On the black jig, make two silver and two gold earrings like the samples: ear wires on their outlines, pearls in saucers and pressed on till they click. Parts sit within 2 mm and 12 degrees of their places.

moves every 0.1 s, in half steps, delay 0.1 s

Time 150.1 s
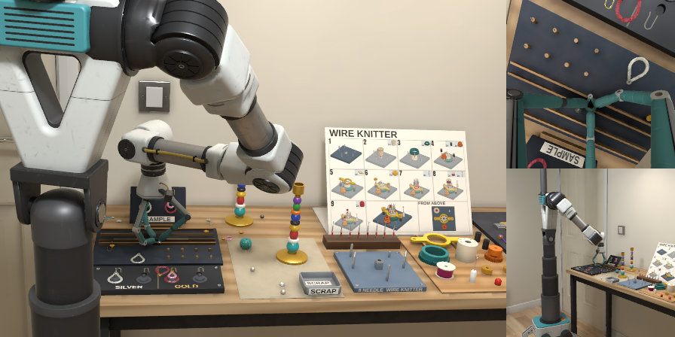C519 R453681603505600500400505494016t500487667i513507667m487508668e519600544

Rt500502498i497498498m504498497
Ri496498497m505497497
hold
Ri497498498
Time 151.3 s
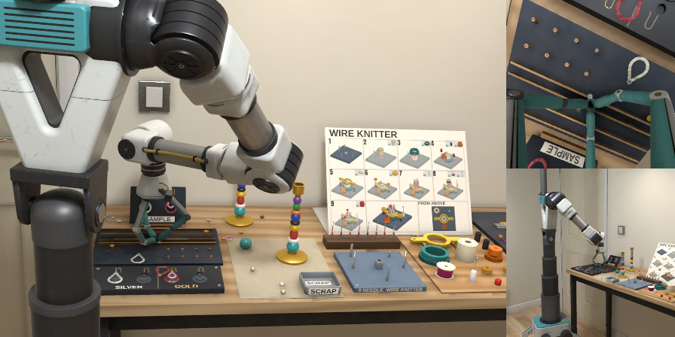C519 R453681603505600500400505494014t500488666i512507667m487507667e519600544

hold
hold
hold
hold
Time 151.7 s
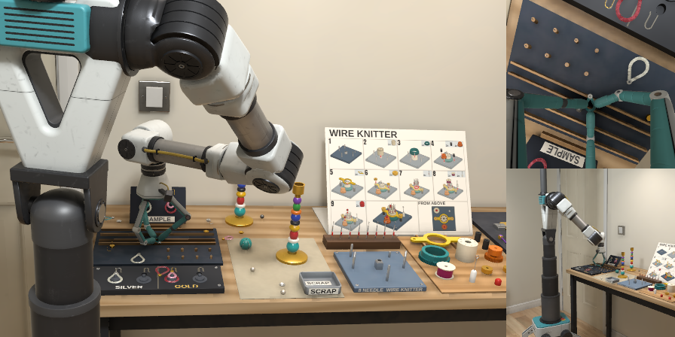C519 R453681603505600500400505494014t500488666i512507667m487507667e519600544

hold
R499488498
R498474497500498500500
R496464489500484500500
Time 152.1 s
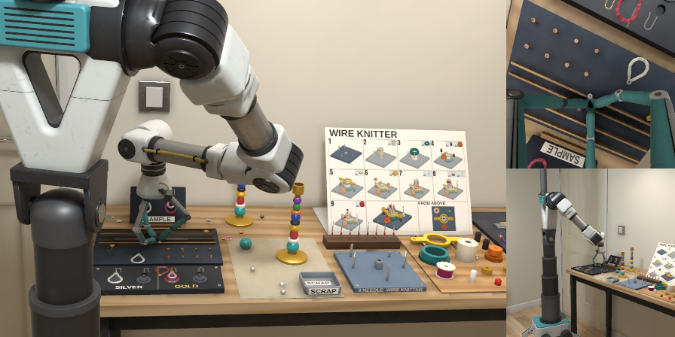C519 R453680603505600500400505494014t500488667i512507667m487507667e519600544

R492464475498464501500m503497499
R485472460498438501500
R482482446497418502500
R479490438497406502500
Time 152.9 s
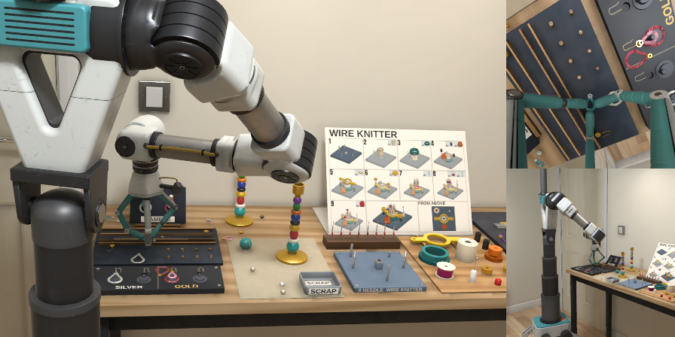C519 R449675589502600501431503428014t500487667i512507666m487506667e526594545

R481496432498396504500
R479496433499398503500
R479494433499398503500
R478494432499396503500
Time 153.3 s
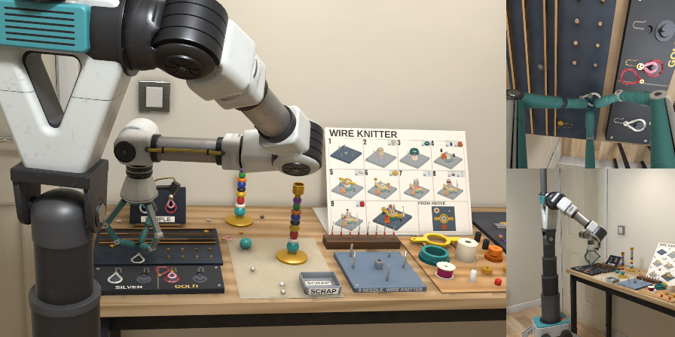C519 R446674579500600501480501402014t500487667i512507666m487506667e530590546

R479494433501396502500
R478496432501396502500
R479496433502396503500t500503498i498497499m504499498
R478496432502396503500
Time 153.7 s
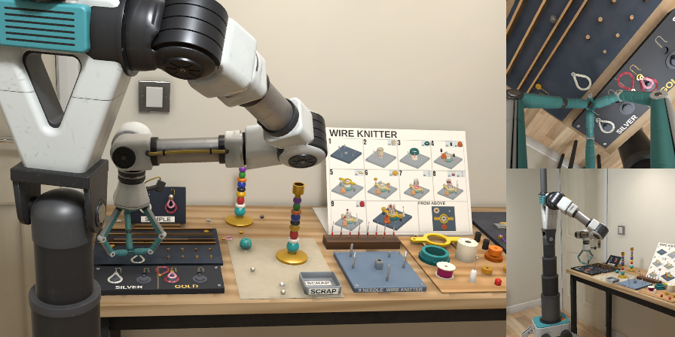C519 R443674569498600502536502407014t500487667i512507666m487506667e532587548

R479494433502398503500
R480494435504402502500
R481496441504410502500
R486504453503430501500
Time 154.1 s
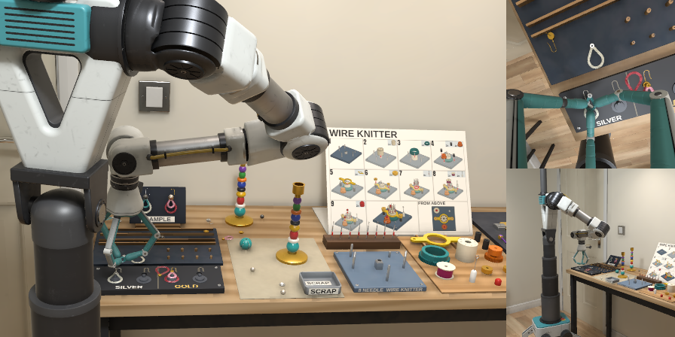C519 R439673559496600502579504439014t500487666i513506667m488507667e532583551

R489512467503450501500m502498499
R493512481500472500500t500502499i498498499m501499499
R495506491500486500500
hold
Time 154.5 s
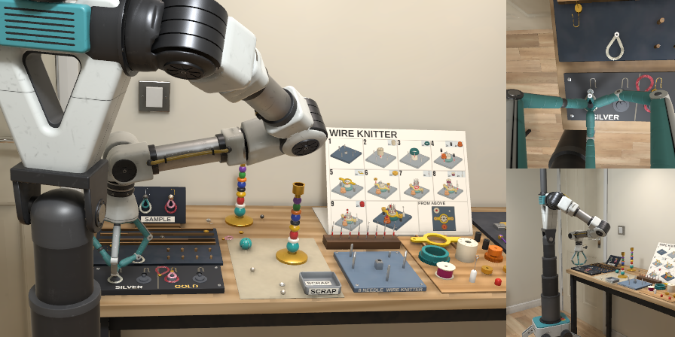C519 R438675554495600501593505463014t500487666i513506667m488507667e530582553

hold
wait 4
R498502497502504499500
R500506496502508499500
R499514494502508499500
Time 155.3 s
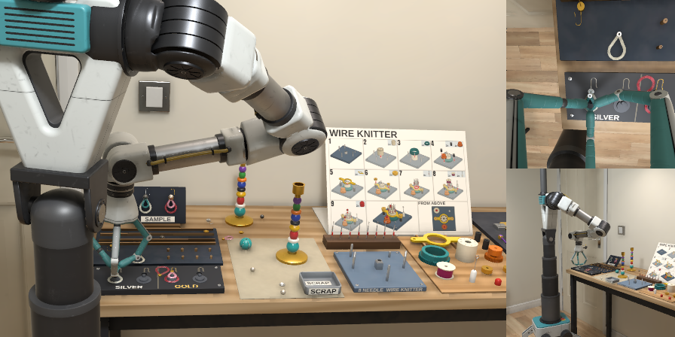C519 R438675554495600501593505464014t500487666i513506667m488507667e530582553

R498518497
R498524497
R497524499
R499518498
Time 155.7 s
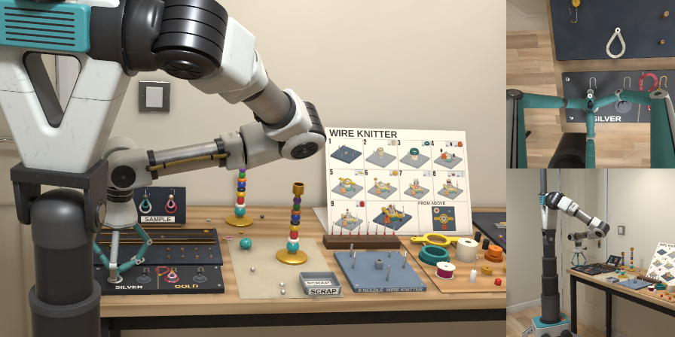C519 R438677553495600502592505461014t500487666i513506667m488507667e530584552

hold
hold
hold
Ri498499499m501499500
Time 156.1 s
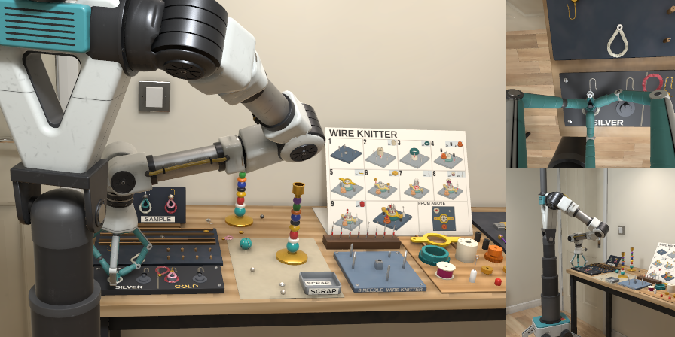C519 R438680553495600502592505461014t500487666i513506667m488507667e529584552

Rt500501500i499500500m500499500
Rt500499500i501500500m499500500
Rt500498500i502501500m499501500
Rt500497500m498502500
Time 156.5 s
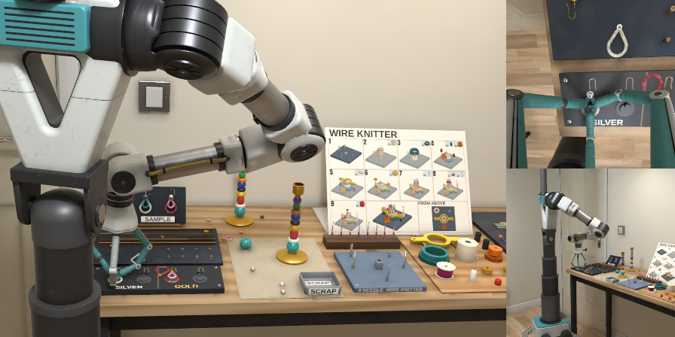C519 R438680553495600502592505461015t500487667i513506667m487506667e529584552

Rt500497500i503502500m497502500
Rt500497500m497502500
Rm497502500
R497496499
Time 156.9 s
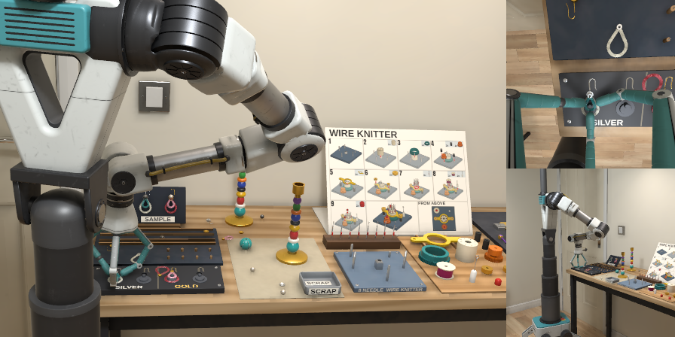C519 R438680553495600502592505461022t500484667i516508667m485508667e529585551

R497484499500502500500
R495470503500506500500t500502501i497500500m502499501
R484462524500518500500t500501500i498500499m501500500
R468460547500532500500t500503498i495498498m504498498
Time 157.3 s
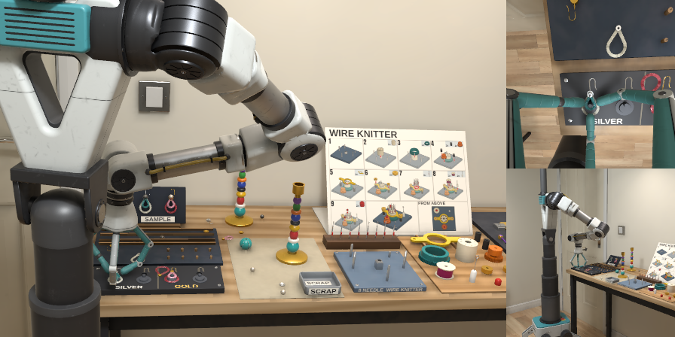C519 R438678553495600502591505460023t500483667i516508667m483509667e530584552

R449464579499548498500t500501500i499499500m503499500
R435470602497556499500t500502500i498499500m502499500
R428474618497560499500t500499502i501500502m500500502
R428482629499558498500m500500501
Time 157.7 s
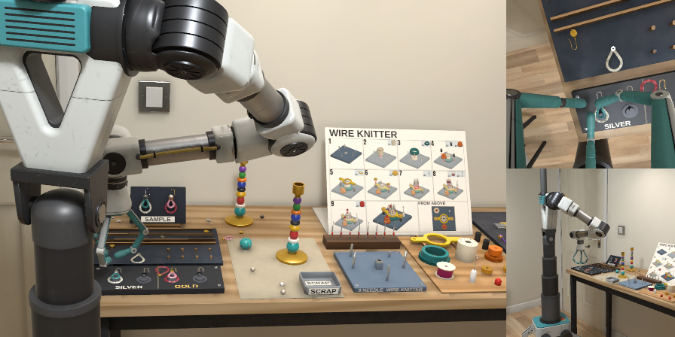C519 R432673564496600502581505441017t500485667i513507666m487508667e524583556

R431492639502548499500t500499501
R439502648502540499500
R449510652502538499500
R458516651502542499500
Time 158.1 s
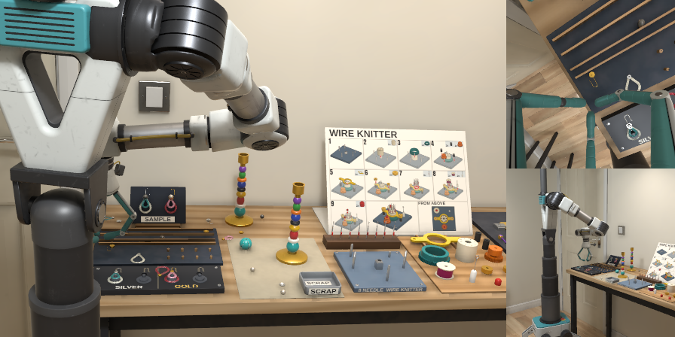C519 R422671585498600503561504421018t500484668i513507668m486508668e511583563

R469514640503558501500
R481510628503572501500
R494508618503582501500
R505510614503584501500
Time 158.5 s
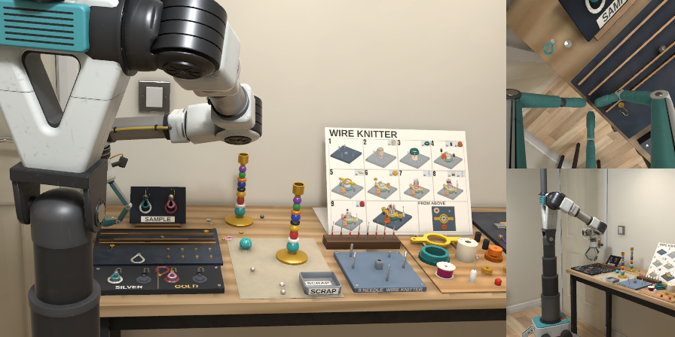C519 R416674608499600503537503407018t500484668i513507668m487508668e498583567

R523518612504574500500
R537524608504562500500
R540526586504550500500
R532520558504540500500
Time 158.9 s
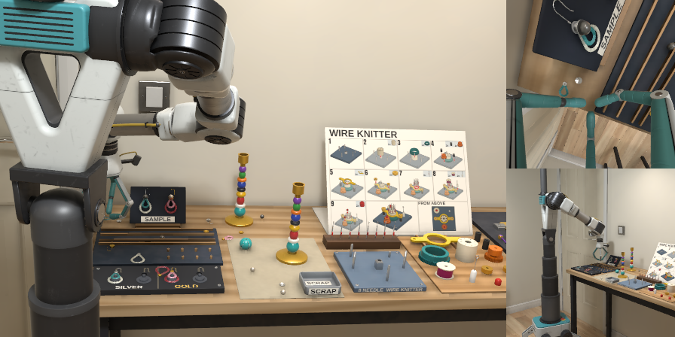C519 R419677626500600504496504400018t500484668i513507668m487508668e490584568

R520514530503528501500
hold
hold
hold
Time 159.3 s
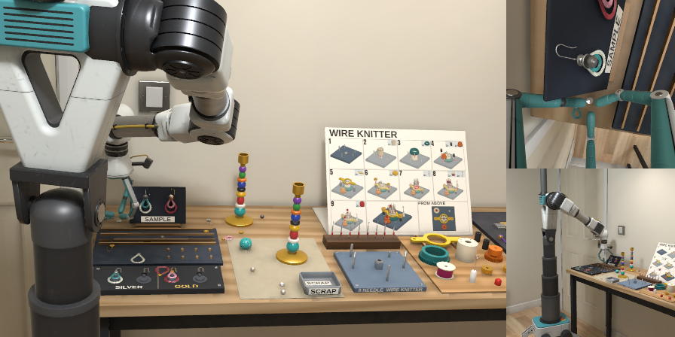C519 R423680634501600505478505403018t500484668i513507668m487508668e487584568

R499498498
hold
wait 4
R497508499
R496518498501500497500
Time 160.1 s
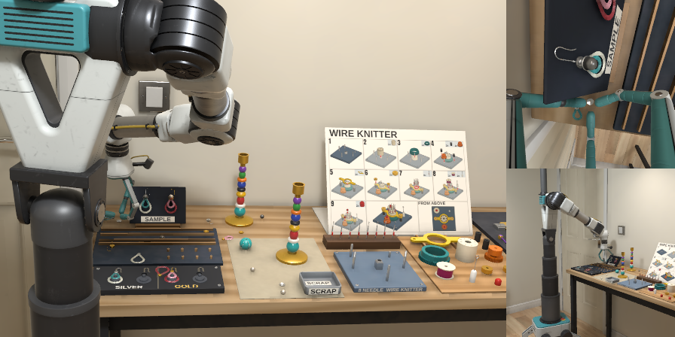C519 R423680634501600505477505403018t500484668i513507668m487508668e487585568

R496526498
R496528498
R499520498
hold
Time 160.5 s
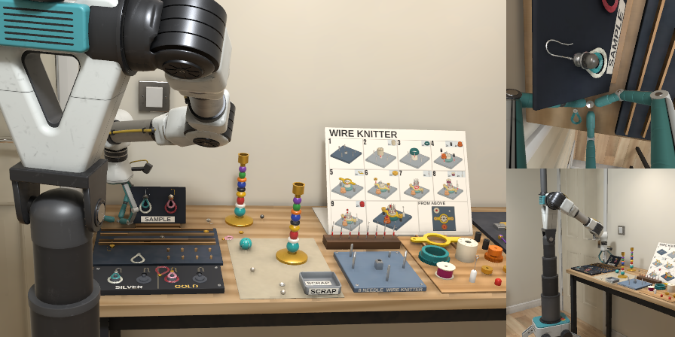C519 R423684634502600505477506403018t500484668i513507668m487508668e485586568

hold
Rt500503500i497499500m502498500
Rt500505500i495498500m504497500
Rt500505500
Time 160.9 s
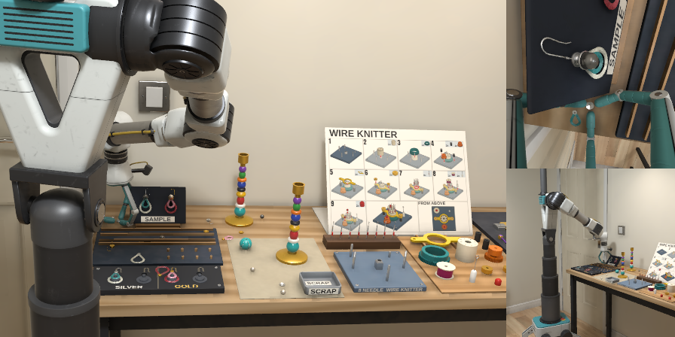C519 R423684634502600506477506403015t500486667i512507667m488507667e484586567

Rt500505500i496498500m504498500
Rt500501500i499499500m501500500
Rt500501498i497498498m503499498
hold
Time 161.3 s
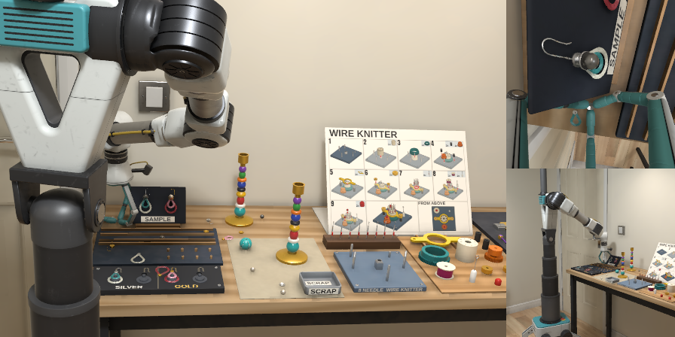C519 R423684634502600506477506403009t500489667i509506667m490506667e484586567

Rt500501499
R499498498i498499499
R499496498
hold
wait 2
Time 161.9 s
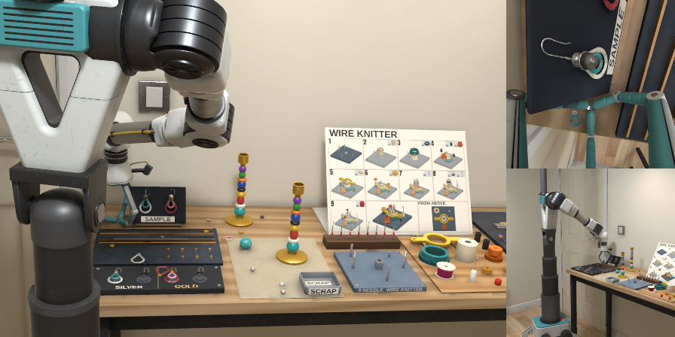C519 R423684634502600506477506403007t500490666i508505666m491505666e484586567

R499482498
R496470493
R482460469
R467464436
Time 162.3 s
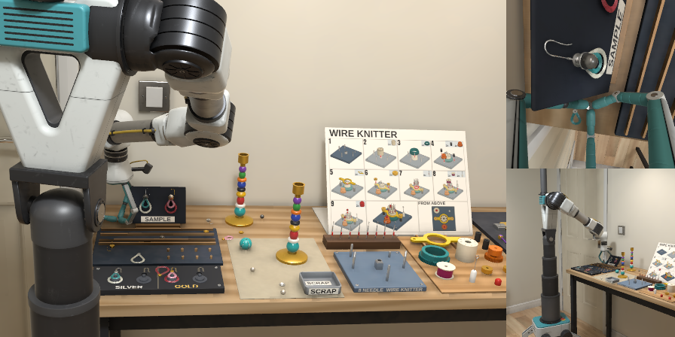C519 R423683634502600506477506403007t500490667i508505666m491505666e485586568

R447472399
R434480370
R431486353
R436488342
